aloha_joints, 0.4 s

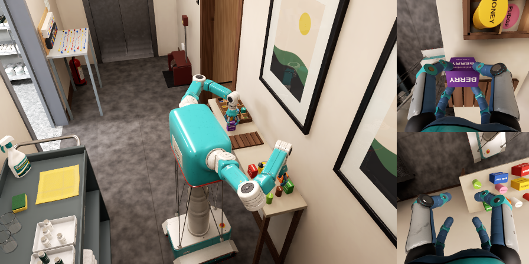R joints 82 116 -59 133 120 -95 15, 263 -411 1130, 0 -1 -100, 91 41 0, 59, tips 0 -36 123, 36 0 123, 0 36 123, -36 0 123. L joints 56 74 -56 126 -95 87 100, 367 300 941, 0 -1 -100, 80 60 0, 52, tips 0 33 123, 32 0 123, 0 -32 123, -32 0 123. Torso joints 461. Base. Camera -431 -1201 2276, 26 72 -65, 94 -34 -1
[0.976, 1.292, -0.978, 2.194, -1.664, 1.526, 1.747, 0.41, 0.000, 0.033, 0.123, 0.032, 0.000, 0.123, 0.000, -0.032, 0.123, -0.032, 0.000, 0.123, 1.438, 2.031, -1.030, 2.318, 2.095, -1.653, 0.259, 0.47, 0.000, -0.036, 0.123, 0.036, 0.000, 0.123, 0.000, 0.036, 0.123, -0.036, 0.000, 0.123, 0.461, 0.000, 0.000, 0.000]

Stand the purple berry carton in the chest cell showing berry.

[1.061, 1.422, -0.873, 2.092, -1.477, 1.617, 1.916, 0.29, 0.000, 0.025, 0.121, 0.018, 0.000, 0.119, 0.000, -0.019, 0.119, -0.020, 0.000, 0.120, 1.438, 2.029, -1.030, 2.318, 2.095, -1.653, 0.260, 0.47, 0.000, -0.036, 0.122, 0.037, 0.000, 0.123, 0.000, 0.037, 0.123, -0.037, 0.000, 0.123, 0.461, 0.000, 0.000, 0.000]
